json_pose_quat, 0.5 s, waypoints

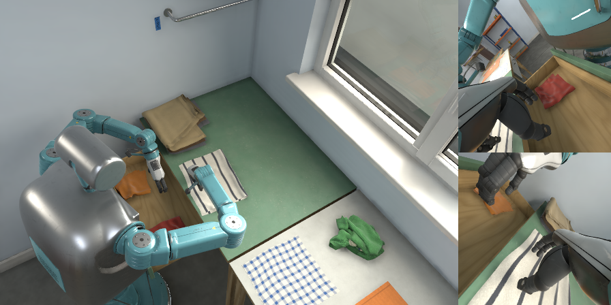R 516 -39 836, 12 -4 -99, 33 94 1, 63, tips 15 8 125, 21 86 126, 4 86 125. L 385 69 851, 0 0 -100, 28 96 0, 58, tips 15 -10 124, 21 -83 126, 4 -84 125. Base. Camera -113 -735 2218, 48 40 -78, 67 -74 3
{"right": {"position": [0.516, -0.039, 0.836], "rotation": [0.064, 0.168, 0.984, -0.008], "gripper": 0.063, "thumb": [0.015, 0.008, 0.125], "index": [0.021, 0.086, 0.126], "middle": [0.004, 0.086, 0.125]}, "left": {"position": [0.385, 0.069, 0.851], "rotation": [0.001, -0.140, -0.990, 0.001], "gripper": 0.058, "thumb": [0.015, -0.010, 0.124], "index": [0.021, -0.083, 0.126], "middle": [0.004, -0.084, 0.125]}, "base": [0.000, 0.000, 0.000]}

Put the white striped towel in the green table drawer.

{"right": {"position": [0.640, -0.086, 0.841], "rotation": [0.005, 0.182, 0.983, -0.002], "gripper": 0.059, "thumb": [0.015, 0.010, 0.124], "index": [0.021, 0.083, 0.125], "middle": [0.004, 0.084, 0.125]}, "left": {"position": [0.505, -0.032, 0.844], "rotation": [0.000, -0.163, -0.987, -0.001], "gripper": 0.059, "index": [0.021, -0.083, 0.125]}}
